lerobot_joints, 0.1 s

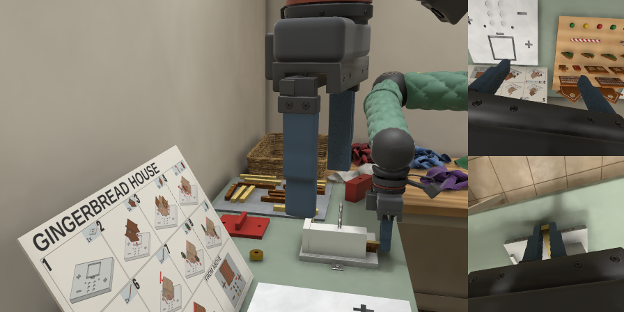R joints 87 25 -99 126 -98 83 -90, 521 58 29, 0 0 -100, -19 98 0, 12. L joints 29 105 -12 114 109 -100 21, 519 631 347, 0 0 -100, 0 100 0, 110. Torso joints 623. Base. Camera 436 968 453, 42 -87 -25, -90 -43 -2
{"right_j1.pos": 87.4, "right_j2.pos": 25.3, "right_j3.pos": -98.8, "right_j4.pos": 125.9, "right_j5.pos": -98.3, "right_j6.pos": 83.0, "right_j7.pos": -89.7, "right_grip.pos": 11, "left_j1.pos": 28.8, "left_j2.pos": 104.5, "left_j3.pos": -12.2, "left_j4.pos": 114.4, "left_j5.pos": 108.9, "left_j6.pos": -99.9, "left_j7.pos": 21.0, "left_grip.pos": 100, "t1.pos": 622.9, "forward.pos": 0.0, "left.pos": 0.0, "turn_left.pos": 0.0}

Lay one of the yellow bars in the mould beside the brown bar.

{"right_j1.pos": 87.4, "right_j2.pos": 25.2, "right_j3.pos": -98.6, "right_j4.pos": 124.5, "right_j5.pos": -98.2, "right_j6.pos": 82.9, "right_j7.pos": -91.0, "right_grip.pos": 10, "left_j1.pos": 28.8, "left_j2.pos": 104.5, "left_j3.pos": -12.2, "left_j4.pos": 114.4, "left_j5.pos": 108.9, "left_j6.pos": -99.9, "left_j7.pos": 21.0, "left_grip.pos": 100, "t1.pos": 622.9, "forward.pos": 0.1, "left.pos": 0.1, "turn_left.pos": 0.0}
